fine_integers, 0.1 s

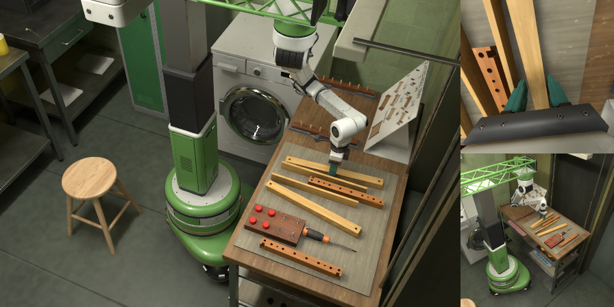R 560 -12 908, 0 0 -100, -9 100 0, 42. Base. Camera 673 -1287 2311, -28 62 -73, 91 40 -1
56045,-1171,90844,-1336,31368,22,4223,0,0,0

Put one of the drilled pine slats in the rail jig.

56072,-1147,90599,-1337,31369,27,4223,0,21,0
